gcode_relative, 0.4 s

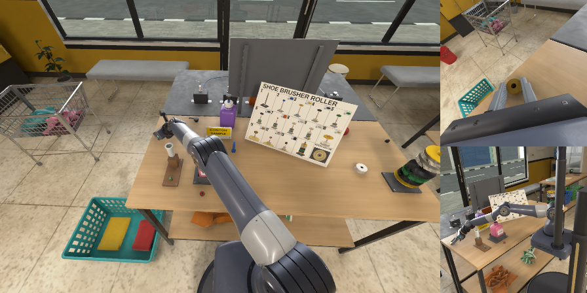R 714 527 19, 42 66 -62, 84 -54 0, 31. Base. Head 2 50. Camera 19 158 733, 65 3 -76, 4 -100 0

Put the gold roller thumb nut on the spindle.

G91 G1 X1.0 Y-52.0 Z53.2 A-1.8 B0.9 C0.6 S21.4
